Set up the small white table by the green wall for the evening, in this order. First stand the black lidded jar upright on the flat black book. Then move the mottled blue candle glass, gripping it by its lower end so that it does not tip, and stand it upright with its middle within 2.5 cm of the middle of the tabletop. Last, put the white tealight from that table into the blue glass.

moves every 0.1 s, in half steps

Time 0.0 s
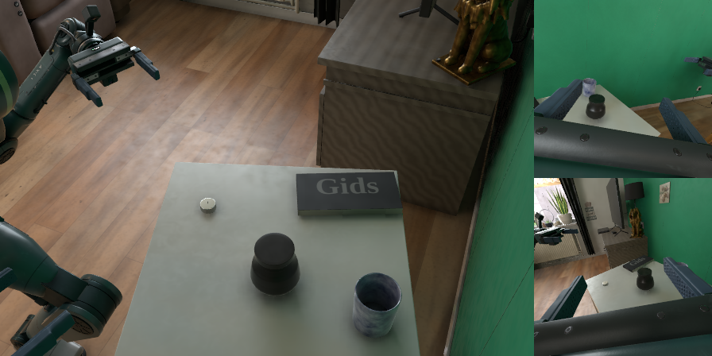C545 R425636336558507581581492442110e335680285 L431637447565507424424503435110e343678458

hold
R500506500 L500506500
R500518500e500518500 L500518500e500518500
R500536500e500536500 L500536500e500536500
R500548500e499546502 L500548500e500546497
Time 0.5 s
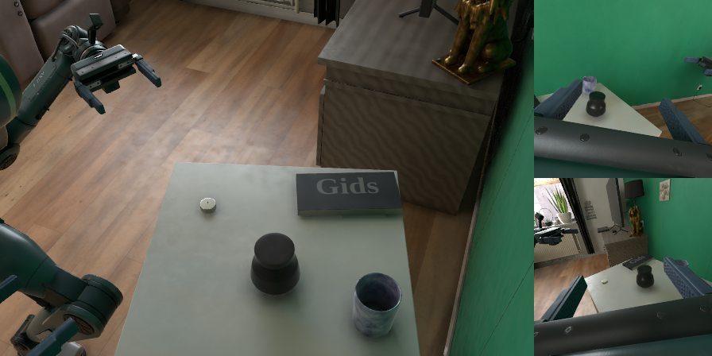C545 R425641336558507581581492442110e334683285 L431642447565507424424503435110e343682458

R500552500e495546503 L500552500e498546493
R500548500e496544502 L500548500e498544496
R500544500e500542500 L500542500e500542500
R500534500e505540497 L500534500e502540507
R500518500e509528495 L500518500e504530511
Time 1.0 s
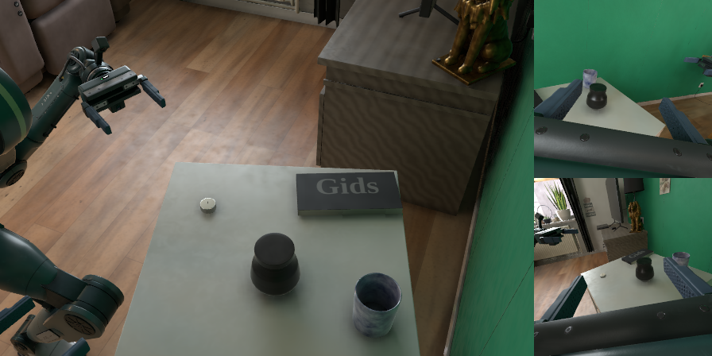C545 R425653336558507581581492442110e334695285 L431654447565507424424503435110e343694457

hold
hold
hold
hold
L521514494505500504500
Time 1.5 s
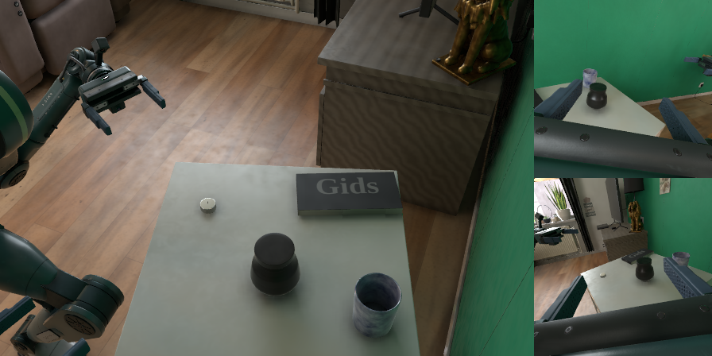C545 R425652336558507581581492442110e335696285 L431654447565507424424503435110e343695458

L544530487509498508500
L567544477513496513500
L582556472517494517500
L590560465522494520500
L588560461524494522500
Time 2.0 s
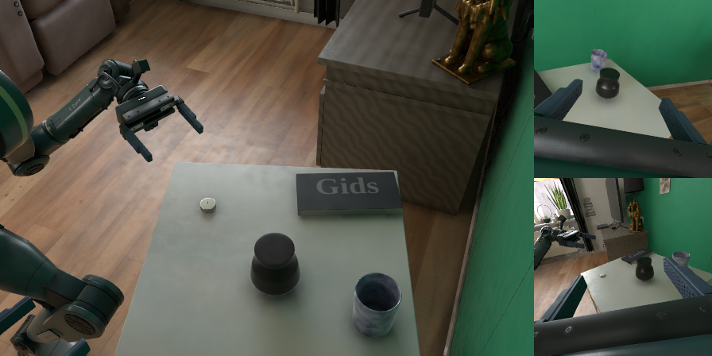C545 R425653336559507581581492442110e335696285 L452667439564529429425502433110e353694467

L587560457524492525500
L586560451525492526500
L583556446525492526500
L575552442525492526500e613474532
L569548437526492529500e620470520
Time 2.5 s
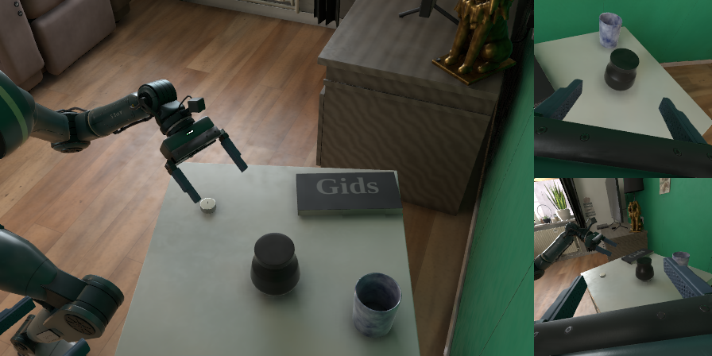C545 R425653336559507581581492442110e335697285 L474682425558558443430501429110e377689479

L563546435527492530500e629464507
L554540433527494530500e628464491
L547536435524494527500e622472470
L537526445521494522500
L523516459516494515500
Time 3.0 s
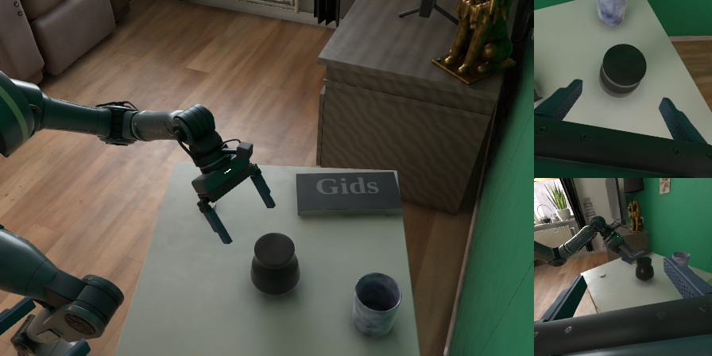C545 R425653336559507581581492442110e335697284 L487691410545581461434500425110e409681475

L510506478508496509500
L503502493
hold
hold
L510516498500502500500
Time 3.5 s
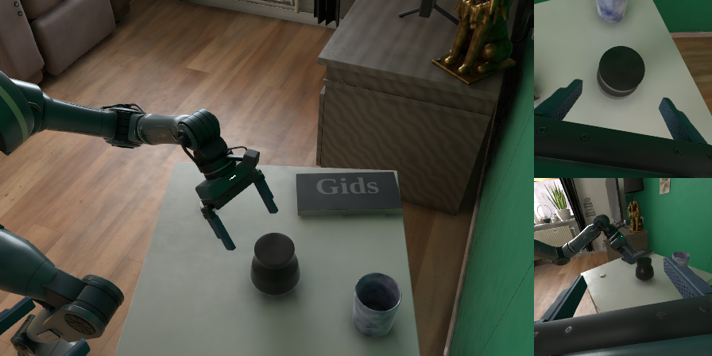C545 R425653336559507581581492442110e335697284 L488692408543583463435500424110e413681472

L519536495
L530556486
L535568477
L533566472
L527554476500498500494
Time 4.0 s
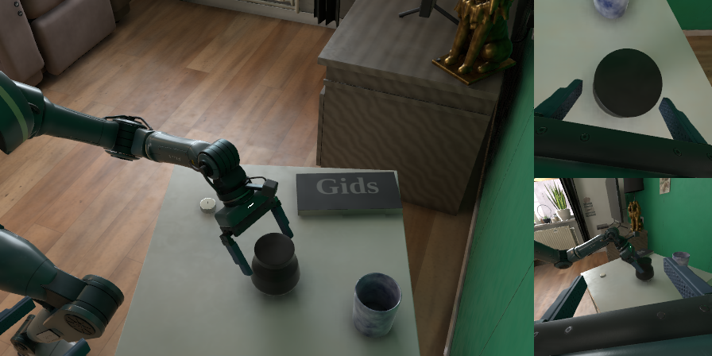C545 R425653336558507581581492442110e335697284 L495706404542583463435500424110e414684466

L519538482
L513528487
L506514492
hold
hold
L500498500500500500479
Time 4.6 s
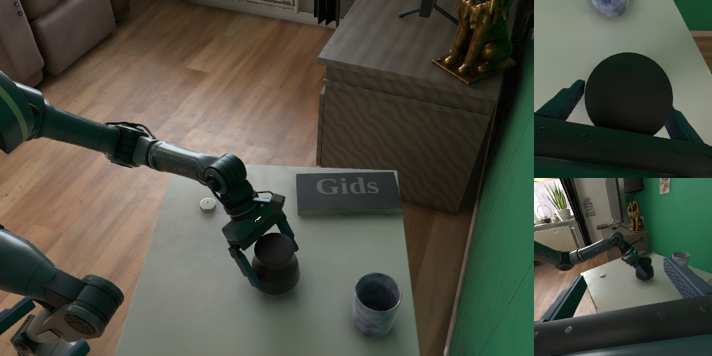C545 R425653336558507581581492442110e335697284 L498713401543583464435500424104e415686462

hold
hold
hold
L500498500
L500482500
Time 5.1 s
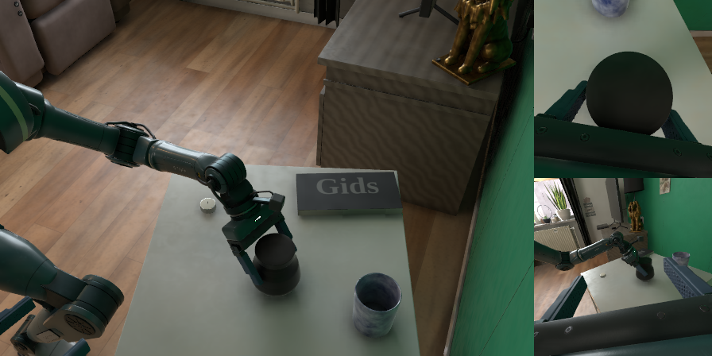C545 R425653336558507581581492442110e335697284 L498713401543583464435500424093e415686462

L500464500
L502452501e511490499
L500454503e510492498
L500470500
hold
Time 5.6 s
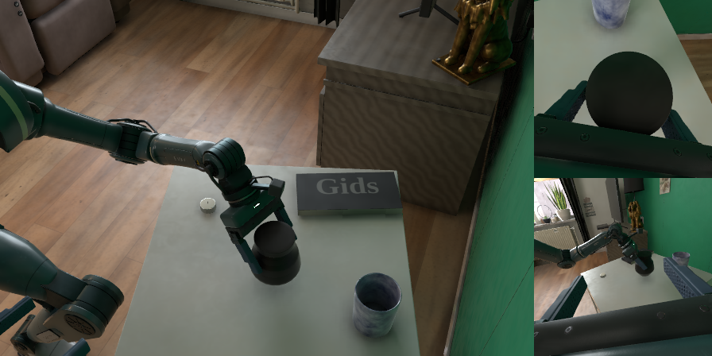C545 R425653336558507581581492442110e335697285 L498703401543583464435500424093e418684462

hold
L515498517500496500500
L529496537500492500500
L547494559498484499500
L559494574500480497500
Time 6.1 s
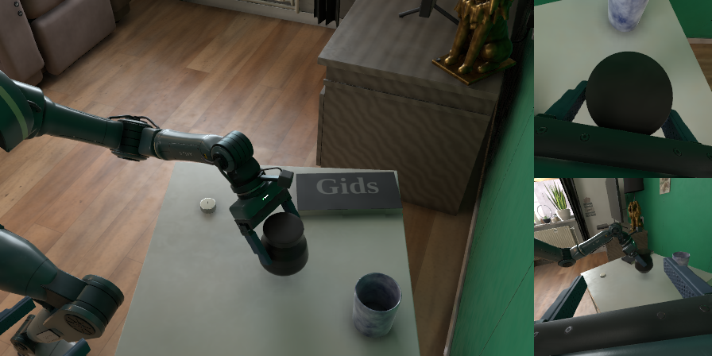C545 R425653336558507581581492442110e335697285 L504703408545583466440499420093e419682464

L567494583501476498500
L567494585500476500500
L565494589500474500500e518482500
L559494589500474500500
L556494589501472498500
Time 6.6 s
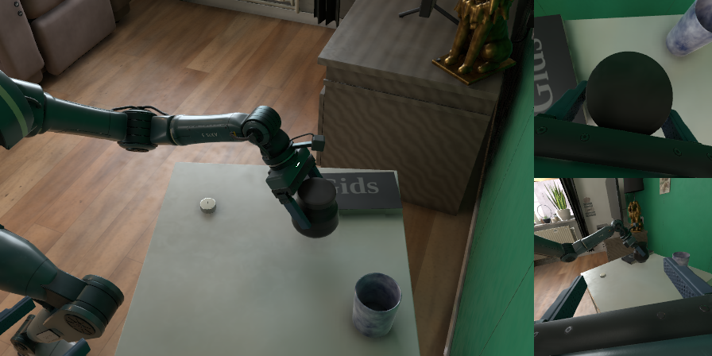C545 R425653336558507581581492442110e335697285 L521702432551583477460499408093e423677465

L556496592501470498500
L552498594500470500500
L547500595500470500500
L540506584501472498500
L533512568503478500500e519486487
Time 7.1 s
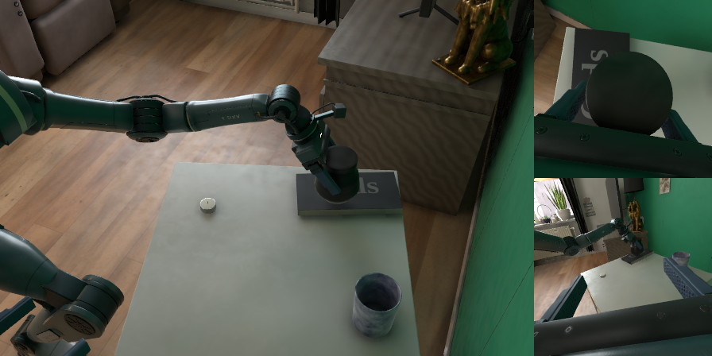C545 R425653336559507581581492442110e335697285 L534702457556583491486499401093e429670465

L518518538503486500500
L506524512
L502524501
L500520500
L498510499
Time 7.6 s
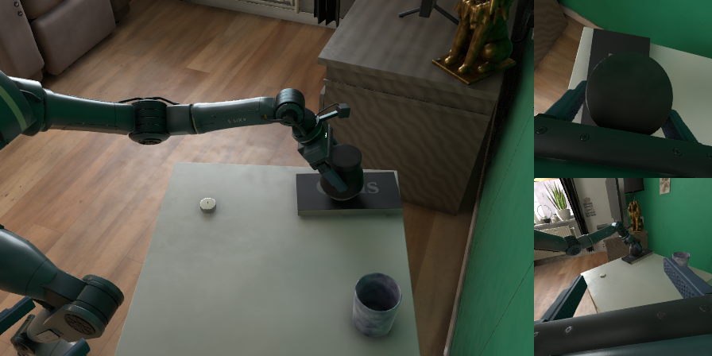C545 R425652336558507581581492442110e335697285 L536707462556582496492500400093e430670463

hold
hold
L498506499499500502517
L498498499
L498478499
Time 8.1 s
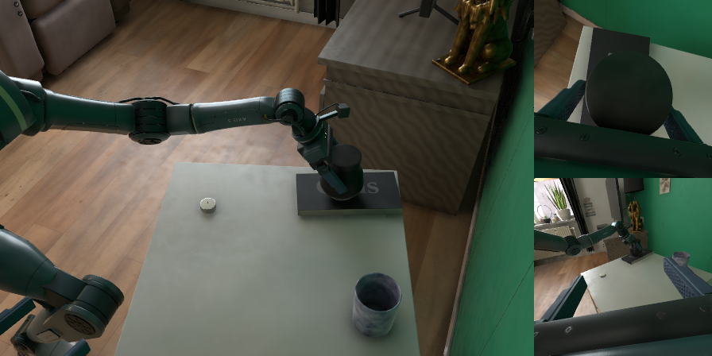C545 R425653336558507581581492442110e335697285 L536706462556583495492499400107e430670463

L500450500
L500426500
L499416494500502500500
L498428470501506496500
L495452439499512492500e500508490
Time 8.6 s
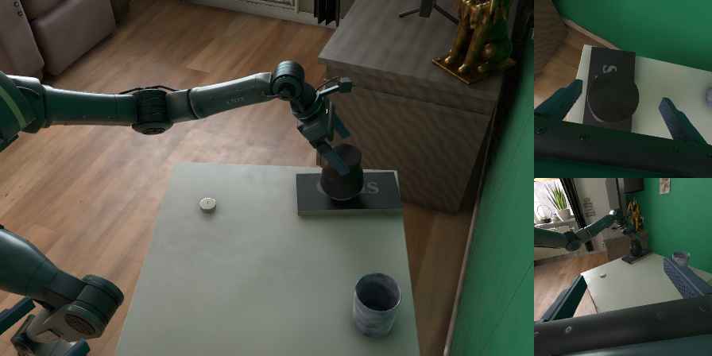C545 R425653336558507581581492442110e335697285 L536688458558581494489500401110e432665465

L494476412497518487500
L494492397497520485500
L493504388497522485500
L492510386495522483500
L491514387493522484500
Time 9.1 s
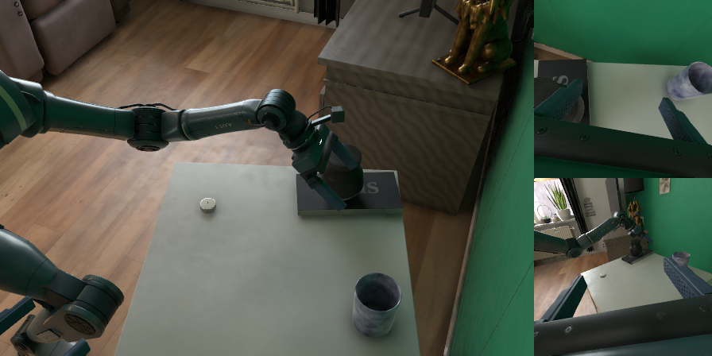C545 R425653336558507581581492442110e335696285 L534687429566572480470500404110e430672460

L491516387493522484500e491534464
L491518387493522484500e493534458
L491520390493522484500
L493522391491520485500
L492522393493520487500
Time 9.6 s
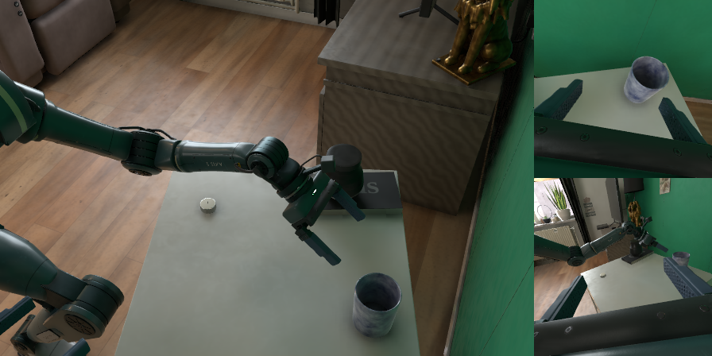C545 R425653336558507581581492442110e335696285 L533693399570561462452500412110e428680450

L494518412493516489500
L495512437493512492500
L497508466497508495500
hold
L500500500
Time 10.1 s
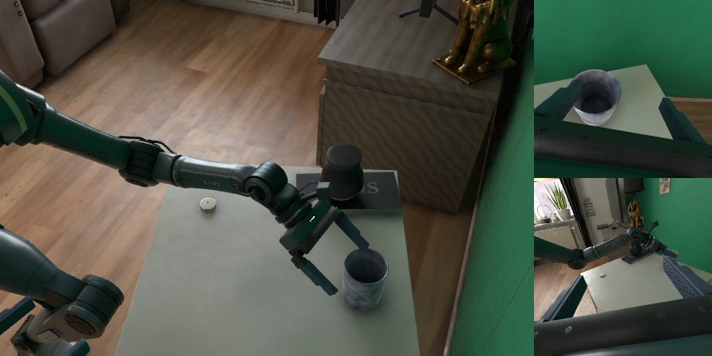C545 R425653336559507581581492442110e335696285 L532696388569556454445500417110e428683444

hold
hold
hold
L494502521500496500500
L489504542500494503500
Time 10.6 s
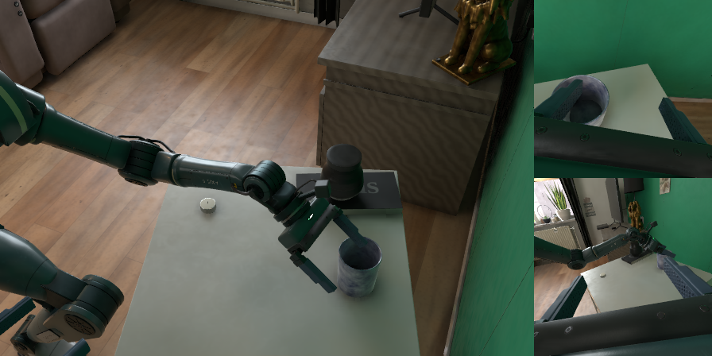C545 R425653336558507581581492442110e335696285 L531696391570556456446500416110e427683445

L481506567500492503500
L478504578502490501500
L479502570502490501500e469510544
L486498553502492501500e476506529
L493500528
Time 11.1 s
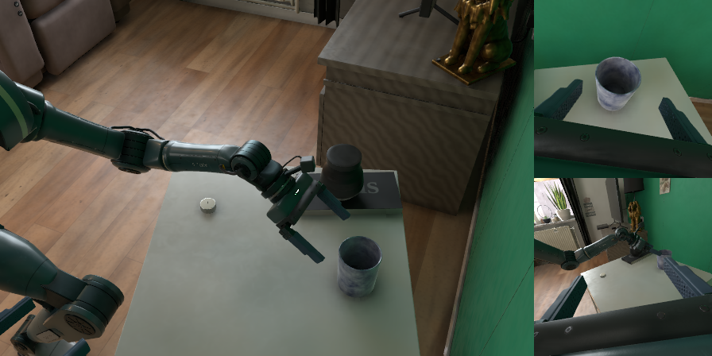C545 R425652336558507581581492442110e335697285 L526696407573557462453500412110e420685456

L497500510
hold
hold
L513522497
L523548493
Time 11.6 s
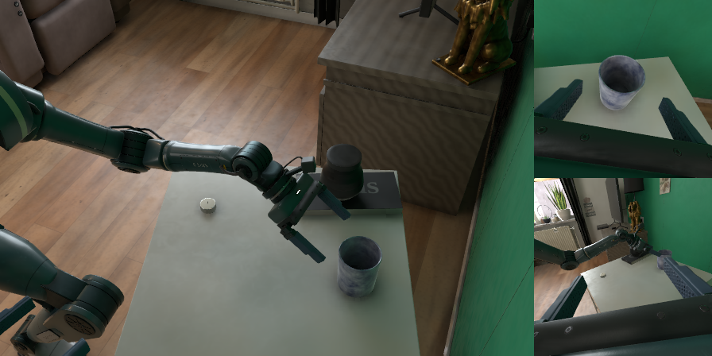C545 R425653336558507581581492442110e335696285 L528699407572557462453500412110e420685457

L533576488497500500500
L539590483
L546588478
L544574474501500498482
L536550478
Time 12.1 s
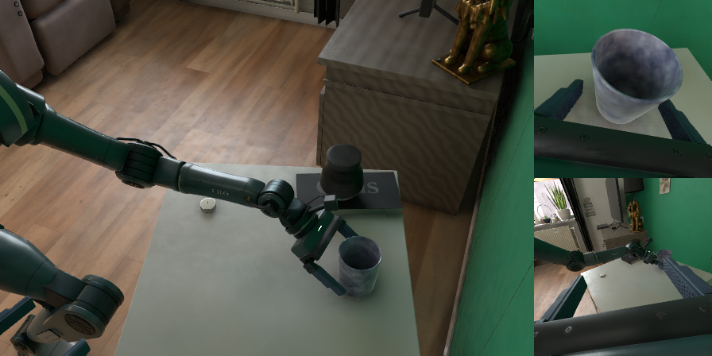C545 R425653336559507581581492442110e335696285 L538720402572557461453500412104e426685445

L527528483
L515510491
L505504497
hold
L500500500500498500475
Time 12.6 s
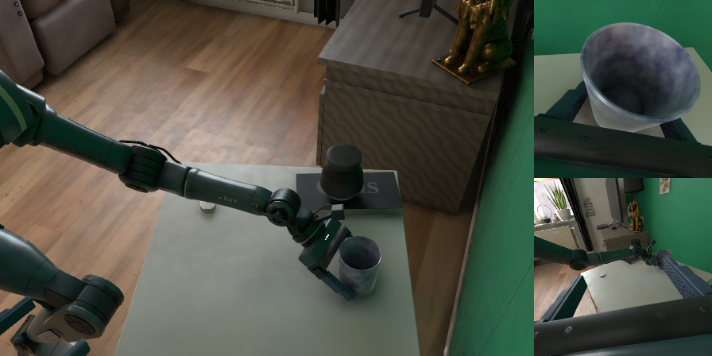C545 R425653336559507581581492442110e335696285 L541723401573557461453500412092e429683440

hold
L500500500500500500500
hold
hold
hold
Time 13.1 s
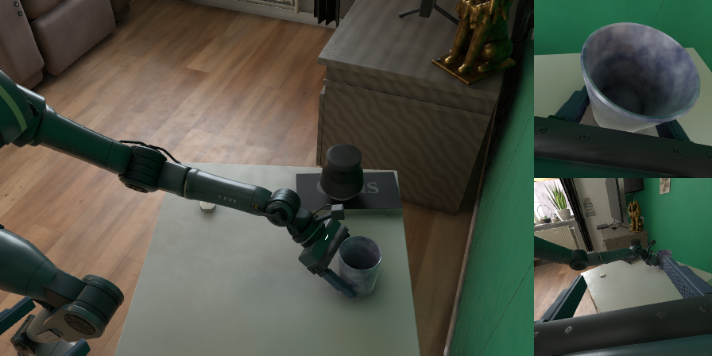C545 R425653336558507581581492442110e335696285 L541723401573557461453500412078e429683440

hold
hold
L500498500
L500486500
L502470501
L502462501
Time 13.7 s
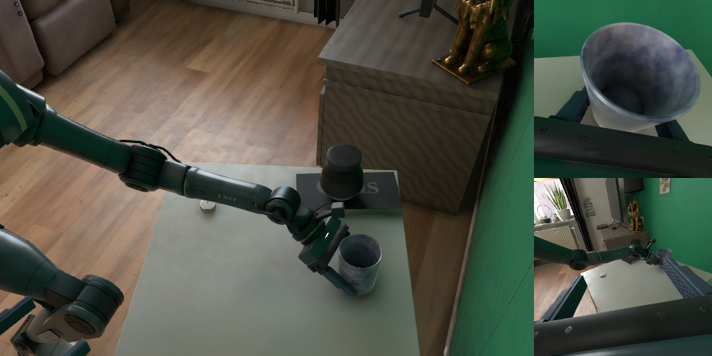C545 R425653336558507581581492442110e335696285 L541720401573557462453500412077e429682441

L500464500
L500478500
L500490500
hold
hold
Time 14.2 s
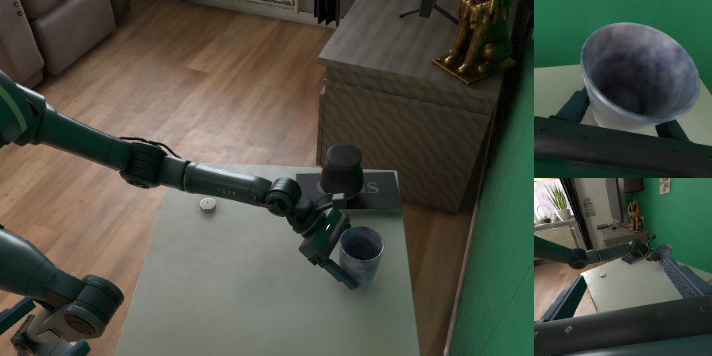C545 R425653336558507581581492442110e335696285 L541715401573557461453500412077e429682442

L481500513
L460500527
L439502540e446532557
L424502546e433532567
L412502552e424526575
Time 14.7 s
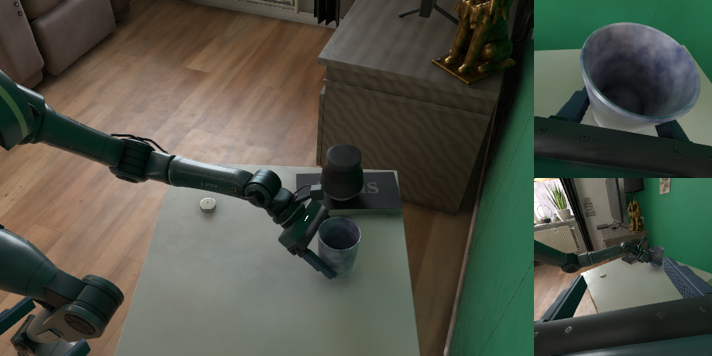C545 R425653336558507581581492442110e335696285 L529715408573557462453500412077e418688454

L410502548e422518573
L405502541e417512567
L404504536
L413508527
L431516521
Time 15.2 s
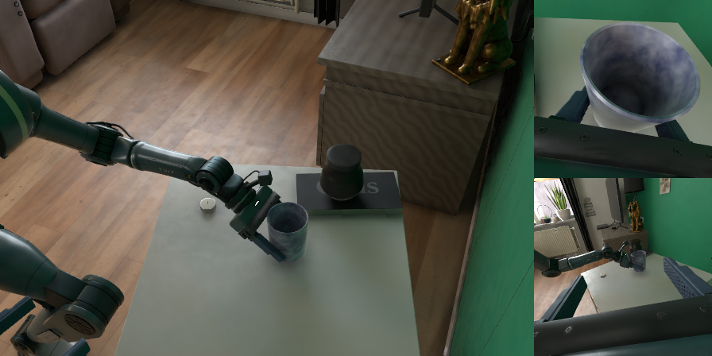C545 R425653336558507581581492442110e335696285 L505716418573557461453500412077e396691470

L457524512
L483530505
L497528500
L500520500
hold
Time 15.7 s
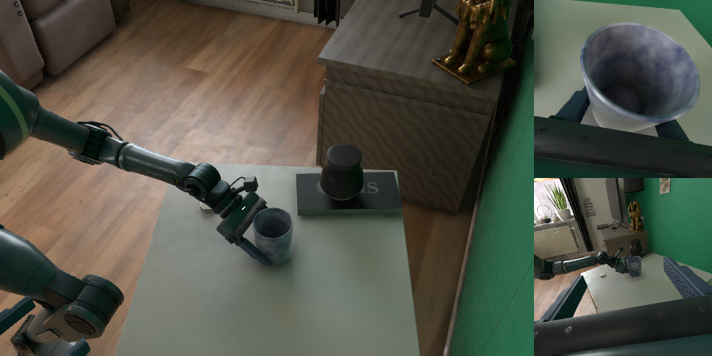C545 R425653336558507581581492442110e335696285 L499723419573556461452500412077e390692472

hold
L500504500500500503533
L496498502
L482484509
L468474520
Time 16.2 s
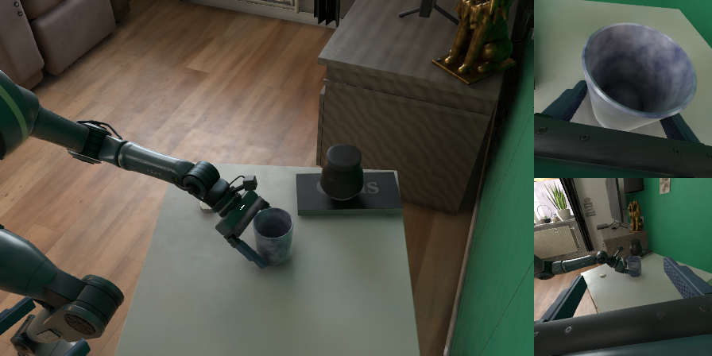C545 R425653336558507581581492442110e335696285 L497721420572557461452500412101e389691473

L458472533503498505500
L453476545507498511460
L452490562512500520460
L454502576516500528460
L457508576518500532462
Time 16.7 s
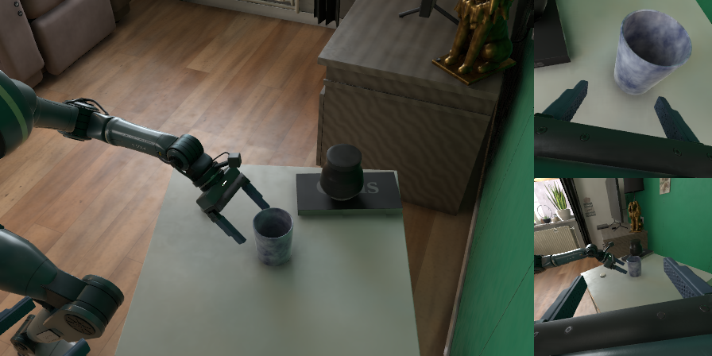C545 R425653336558507581581492442110e335696285 L485717433564569466453500412092e382682485

L457510568518500535500
L456508557518498535500
L455504549518498535500
L453502542518500535500
L454500537518500535500
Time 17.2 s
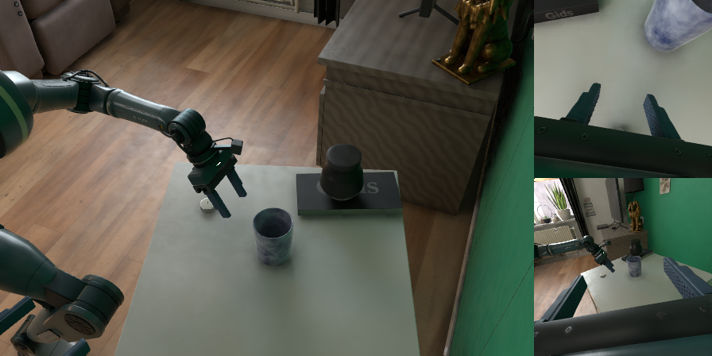C545 R425653336558507581581492442110e335696285 L473718448539590480455499411063e385670494

L454498532519498534500
L453496529519498534500
L451496525518500535500
L453494523516500534500
L462492518513500529500
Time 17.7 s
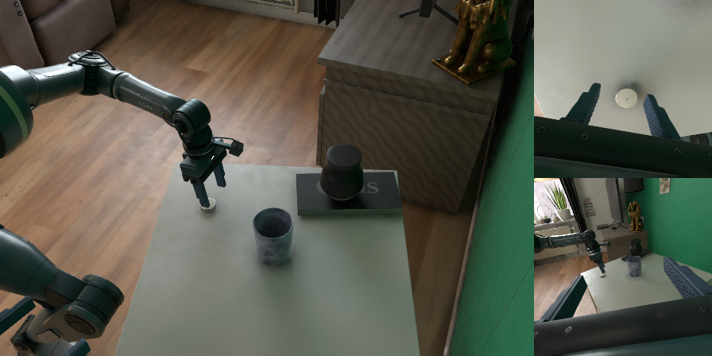C545 R425653336558507581581492442110e335696285 L461717455510599495456500410063e391661498

L473494511509500520500
L485498506504500511500
L495500503502500504500
hold
hold
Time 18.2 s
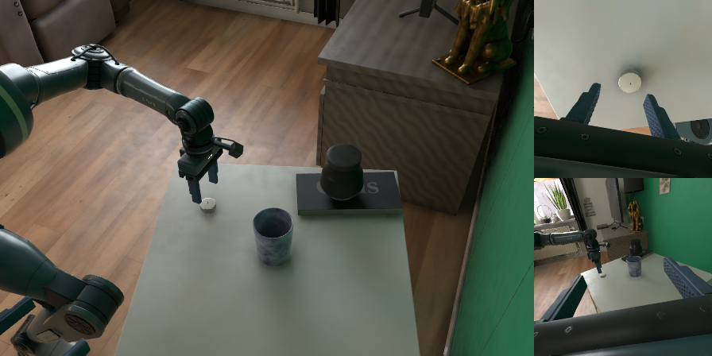C545 R425653336558507581581492442110e335696285 L457716457500600500456500410063e394658498

L502510488
L502520481
L503528484
L502530491500498500485
L500528497
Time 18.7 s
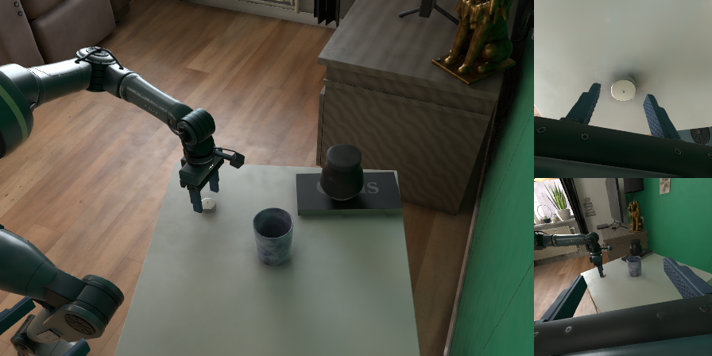C545 R425653336558507581581492442110e335696285 L458722454499600500457500410061e396659497

L500522497
L500514500
hold
L500500500
L500500500500500500482
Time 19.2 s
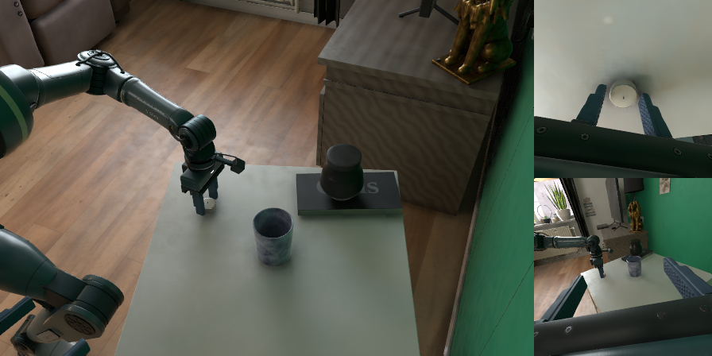C545 R425653336558507581581492442110e335696285 L457725454500600500457500410048e396660496

L500500500
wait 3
L500500500500500500492
hold
hold
L501478498
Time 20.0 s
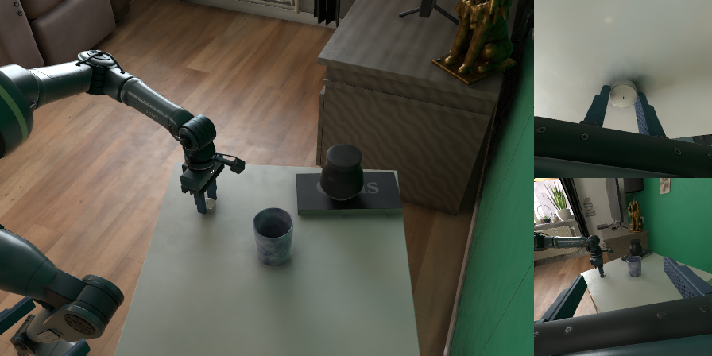C545 R425653336558507581581492442110e335696285 L457725454499600500457500410036e396660496

L504452498501502498500
L513426493
L525416485500504500500
L535426477499504502500
L537446471499506502500e553454492
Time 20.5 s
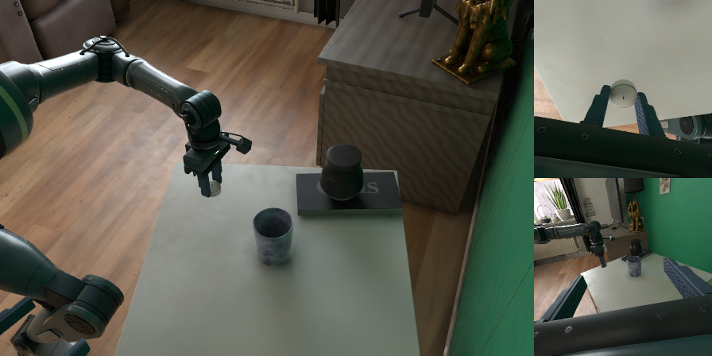C545 R425653336559507581581492442110e335696285 L463706450500600500455500411036e403652497

L540456470500506500500e549478484
L545466467498508499500
L551476456498512499500
L556480447498514499500
L565482436501516498500e570530430
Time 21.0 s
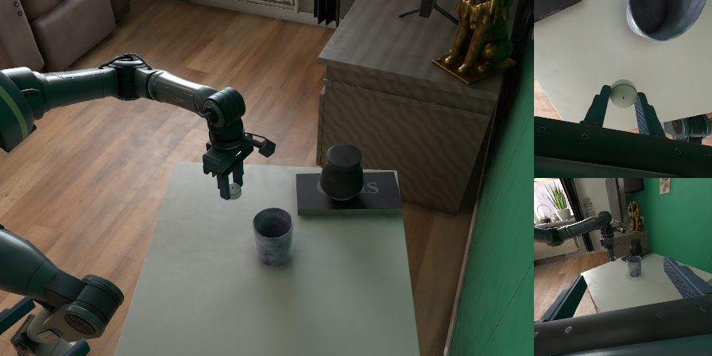C545 R425653336559507581581492442110e335697284 L476698440500600499447499415036e417658487

L574484428501520498500e576508425
L577486424500522497500e573502420
L574492428500520497500e564496421
L562496440500516497500e549492434
L544496456500512497500
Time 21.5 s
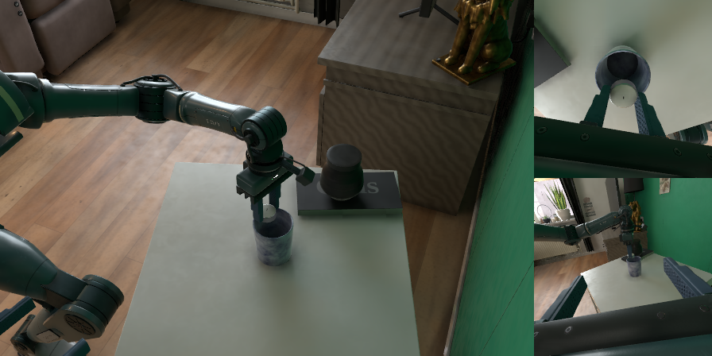C545 R425653336559507581581492442110e335696285 L494696422500600501433500426036e435658466

L525498476
L509500492498502499500
hold
hold
L499516504
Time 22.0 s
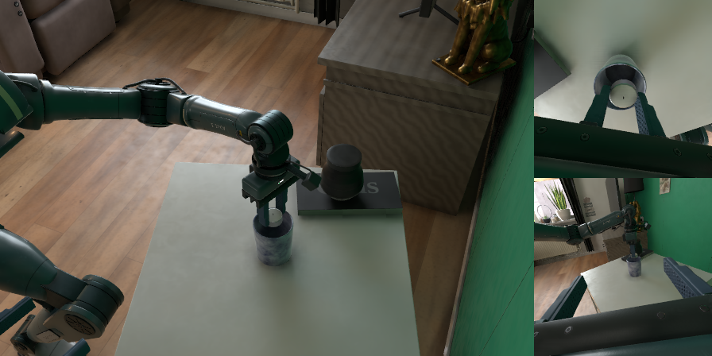C545 R425653336559507581581492442110e335696285 L496696420500600500432500427036e437658463

L501534508
L502552507
L502560504
L500564500
L500562500
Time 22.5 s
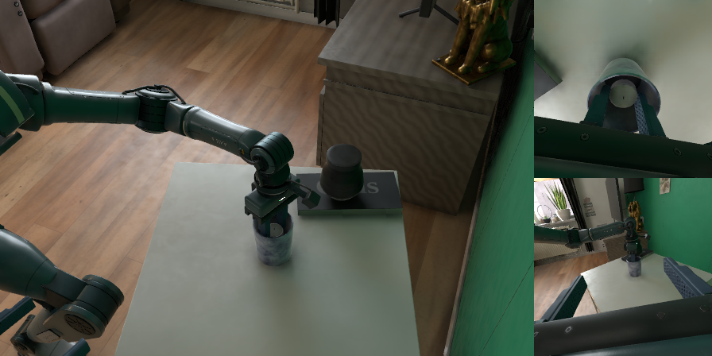C545 R425653336558507581581492442110e335696285 L497711422500600500432500427036e435662463

L500552500
L500538500
L500526500
L498522499
L498520499
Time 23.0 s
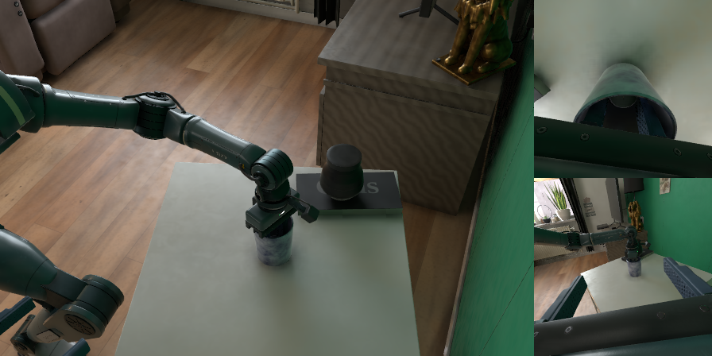C545 R425653336558507581581492442110e335696285 L497720422500600500432500427036e434665462

L500520500500500500510
L500512500499500502503
hold
hold
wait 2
L500490500
